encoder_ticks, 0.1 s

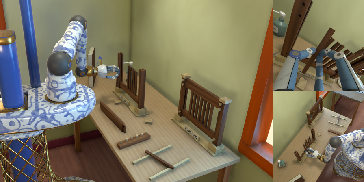R joints -65 64 4 108 59 -79 76, 453 413 913, 98 15 -16, 17 -98 8, 10, tips 0 -18 147, 7 7 144, -8 8 144. Torso joints 591. Base. Camera -12 -1296 1635, 30 85 -44, 95 -32 4
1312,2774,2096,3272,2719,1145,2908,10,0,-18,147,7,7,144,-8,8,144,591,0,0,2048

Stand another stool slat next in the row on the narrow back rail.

1333,2822,2038,3231,2605,1125,2967,0,0,-6,142,4,2,141,-4,2,141,591,0,0,2048
